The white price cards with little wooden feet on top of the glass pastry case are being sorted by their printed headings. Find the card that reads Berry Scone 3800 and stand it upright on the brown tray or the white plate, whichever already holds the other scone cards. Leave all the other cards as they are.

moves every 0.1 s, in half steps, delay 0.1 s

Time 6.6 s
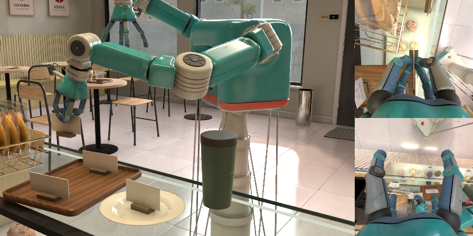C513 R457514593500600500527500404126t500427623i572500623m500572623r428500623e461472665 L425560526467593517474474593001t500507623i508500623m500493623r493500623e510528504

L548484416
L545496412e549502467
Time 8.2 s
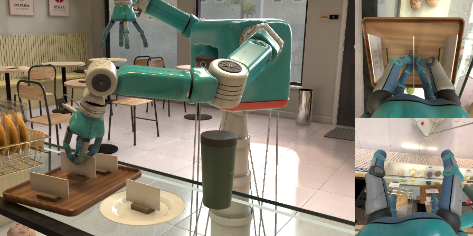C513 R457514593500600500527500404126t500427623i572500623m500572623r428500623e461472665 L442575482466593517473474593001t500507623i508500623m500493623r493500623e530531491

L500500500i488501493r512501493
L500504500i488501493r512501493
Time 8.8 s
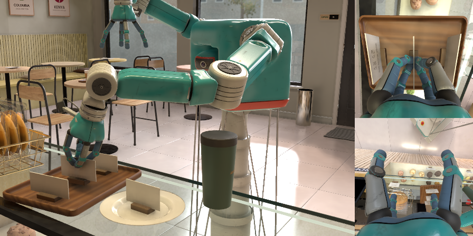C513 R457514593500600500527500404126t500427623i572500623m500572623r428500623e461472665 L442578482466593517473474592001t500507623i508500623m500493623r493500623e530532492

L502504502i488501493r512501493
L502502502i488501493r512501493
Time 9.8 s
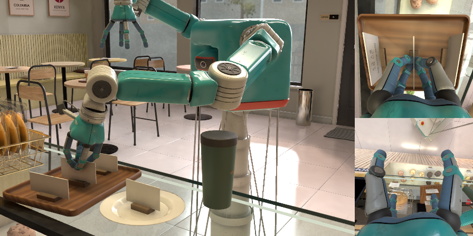C513 R457514593500600500527500404126t500427623i572500623m500572623r428500623e461472665 L442579482466593517473474592001t500507623i508500623m500493623r493500623e530532492

Lt500493496i490502494m500509495r510502494
Lt500497499i496501498m500504498r504501498
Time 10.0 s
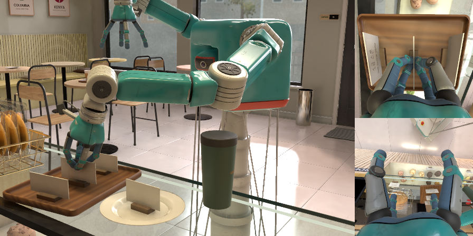C513 R457514593500600500527500404126t500427623i572500623m500572623r428500623e461472665 L442579482466593517473474592001t500507623i508500623m500493623r493500623e530532492

L502498502t500501500i501500500m500499500r499500500
Lt500502500i502500500m500498500r498500500
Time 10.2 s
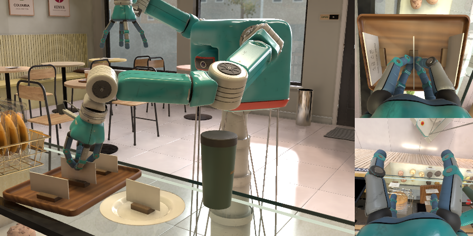C513 R457514593500600500527500404126t500427623i572500623m500572623r428500623e461472665 L442579482466593517473474592003t500508623i508500623m500492623r492500623e530532492

Lt500503500i503500500m500497500r497500500
Lt500504500i504500500m500496500r496500500
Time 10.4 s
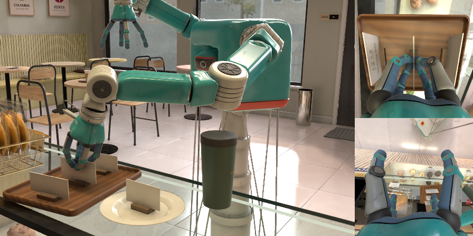C513 R457514593500600500527500404126t500427623i572500623m500572623r428500623e461472665 L442579482466593517473474592005t500509623i510500623m500491623r491500623e530532492

Lt500511500i511500500m500489500r489500500
Lt500509500i509500500m500491500
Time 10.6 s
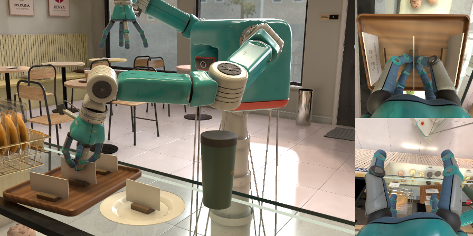C513 R457514593500600500527500404126t500427623i572500623m500572623r428500623e461472665 L442579482466593517473474592010t500512623i512500623m500488623r489500623e530532492

Lr493500500
hold
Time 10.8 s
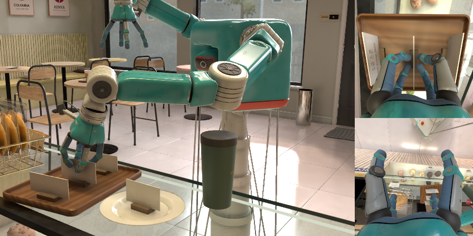C513 R457514593500600500527500404126t500427623i572500623m500572623r428500623e461472665 L442579482466593517473474592023t500519623i518500623m500482623r482500623e530532492

hold
L500494500
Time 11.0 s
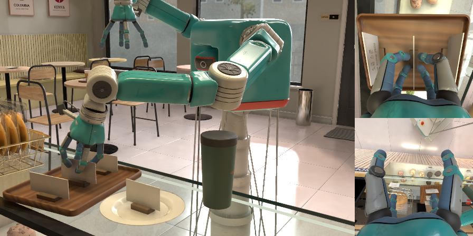C513 R457514593500600500527500404126t500427623i572500623m500572623r428500623e461472665 L442579482466593517473474592026t500520623i519500623m500481623r480500623e530532492

L502492500t500504500i504500500m500496500r496500500
L504486499
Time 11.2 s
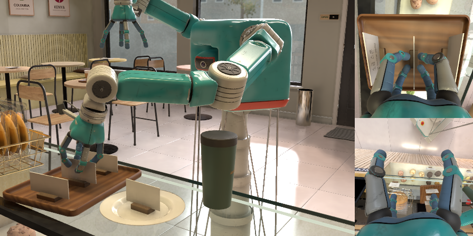C513 R457514593500600500527500404126t500427623i572500623m500572623r428500623e461472665 L442579482466593517473474592026t500520623i520500623m500480623r480500623e530532492

L506478499
L508460499t500506500i506500500m500494500r494500500
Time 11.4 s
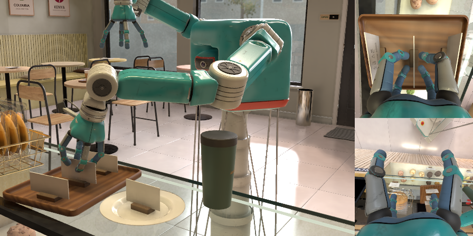C513 R457514593500600500527500404126t500427623i572500623m500572623r428500623e461472665 L442577482467593517473474593032t500523623i522500623m500478623r478500623e530532492

L512444498t500503500i504500500m500496500r496500500
L523428502t500508500i509500500m500491500r491500500
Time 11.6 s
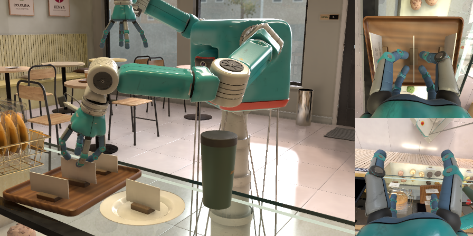C513 R457514593500600500527500404126t500427623i572500623m500572623r428500623e461472665 L443573482466593516473474593037t500526623i525500623m500475623r475500623e531530491

L534418508t500503500i504500500m500496500r496500500
L539428515t500510500i510500500m500490500r490500500
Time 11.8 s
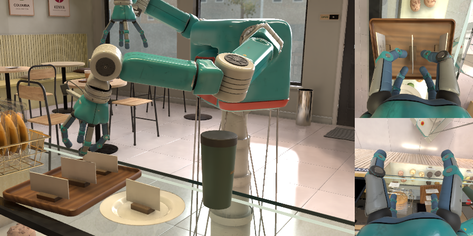C513 R457514593500600500527500404126t500427623i572500623m500572623r428500623e461472665 L446565482466593516473474593044t500529623i529500623m500471623r471500623e533527489

L538446521t500503500i503500500m500497500r497500500
L528464519t500510500i510500500m500489500r490500500
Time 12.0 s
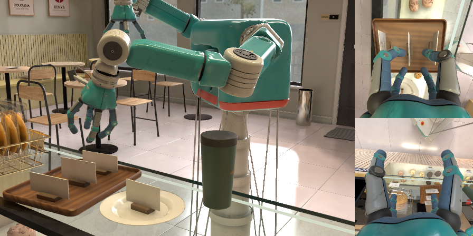C513 R457514593500600500527500404126t500427623i572500623m500572623r428500623e461472665 L450558484466593516473474593052t500533623i533500623m500467623r467500623e537524486

L519478513i508500500r492500500
L509488506
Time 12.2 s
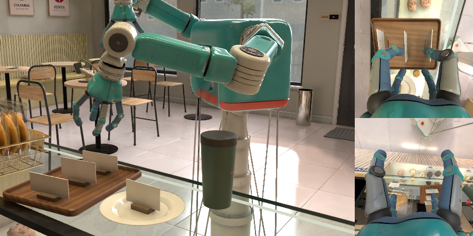C513 R457514593500600500527500404126t500427623i572500623m500572623r428500623e461472665 L453555486466593516473474593060t500537623i536500623m500464623r464500623e540522485

Lt500503500
hold
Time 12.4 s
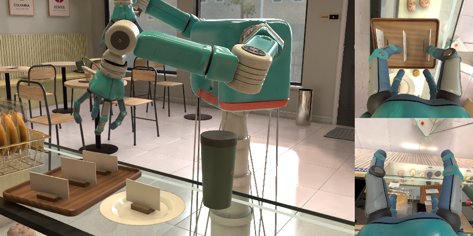C513 R457514593500600500527500404126t500427623i572500623m500572623r428500623e461472665 L453554486467593516473474593068t500541623i540500623m500459623r460500623e541521485

hold
hold
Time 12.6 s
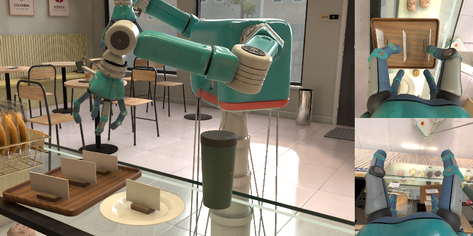C513 R457514593500600500527500404126t500427623i572500623m500572623r428500623e461472665 L453554486467593517473474593069t500541623i541500623m500459623r459500623e541521485

L502496500
hold
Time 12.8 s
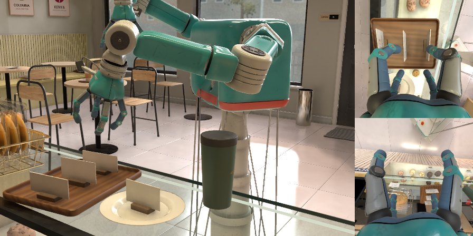C513 R457514593500600500527500404126t500427623i572500623m500572623r428500623e461472665 L453554486467593517473474593069t500542623i541500623m500459623r459500623e541521485

hold
hold
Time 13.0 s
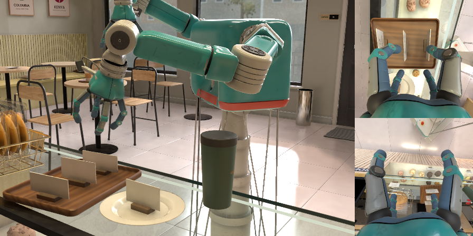C513 R457514593500600500527500404126t500427623i572500623m500572623r428500623e461472665 L453554486467593517473474592070t500542623i541500623m500458623r459500623e541521485

hold
hold
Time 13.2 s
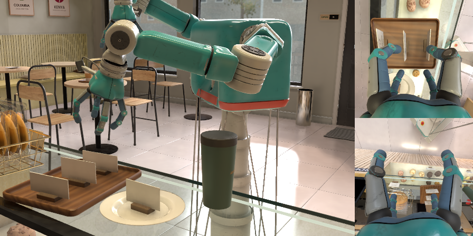C513 R457514593500600500527500404126t500427623i572500623m500572623r428500623e461472665 L453554486467593517473474592070t500542623i541500623m500458623r459500623e541521485

hold
hold
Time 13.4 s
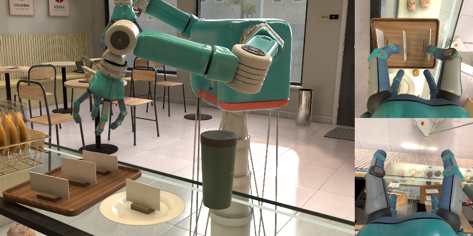C513 R457514593500600500527500404126t500427623i572500623m500572623r428500623e461472665 L453554486467593517473474593070t500542623i541500623m500458623r459500623e541521485

hold
hold
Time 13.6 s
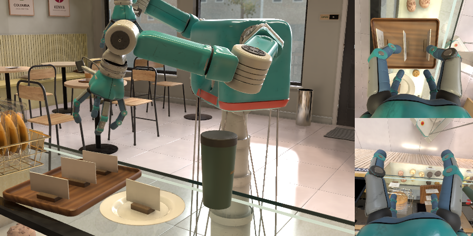C513 R457514593500600500527500404126t500427623i572500623m500572623r428500623e461472665 L453554486467593517473474593070t500542623i541500623m500458623r459500623e541521485

done
